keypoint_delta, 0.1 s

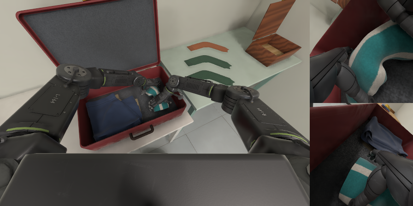R 39 630 330, 5 99 -11, -93 0 -36, 81, tips 13 -31 89, 18 110 90, 3 111 91, -11 111 88, -26 105 69. L -30 631 468, -4 100 6, -84 0 -55, 81, tips 13 31 89, 18 -110 90, 3 -110 91, -11 -111 88, -26 -106 69. Base. Head 0 60. Camera 1416, 0 87 50, 100 0 0

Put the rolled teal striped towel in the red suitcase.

R501503499498500500498498500t500500500m500500500r500499501l500500500 L500502500500500500500500500t500500500i500500499m500500500r500500500l500500500 B500500500 E500500
